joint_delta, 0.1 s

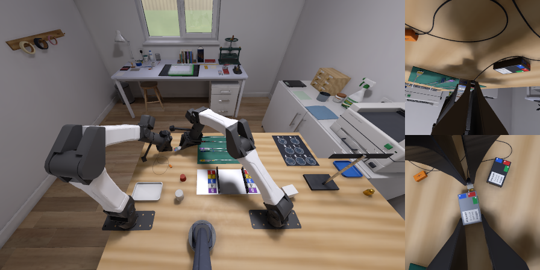R joints 38 58 45 69 64 106, 415 119 912, -17 42 -89, 92 39 1, 24. L joints 7 4 126 21 52 -48, 395 177 913, 30 -66 -69, 91 42 -1, 7. Camera -79 -1 1517, 70 -1 -72, -1 -100 0

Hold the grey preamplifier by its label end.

R500500500500499500490 L503500500498500488496
